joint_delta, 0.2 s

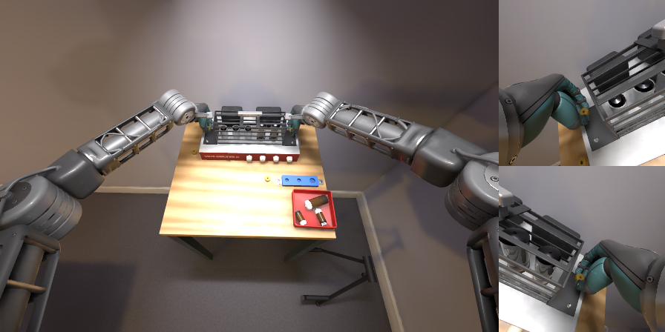R joints 93 25 -114 65 75 -41 56, 736 -152 78, 0 10 -99, 100 -2 0, 11, tips 14 33 124, 24 59 126, 7 60 125, -10 43 56. L joints 77 29 -85 64 59 -52 45, 740 168 79, 0 -10 -100, -100 1 0, 11, tips 15 -32 124, 24 -59 126, 6 -58 125, -10 -43 56. Torso joints 402. Head 1 59. Camera 228 1 651, 51 1 -86, 2 -100 0

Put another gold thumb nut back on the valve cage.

R500501499504496500505489t502509497i499493498m500496498r500500500 L498504499507496500505489t501491498i499507498m500504499r500500500 E499500
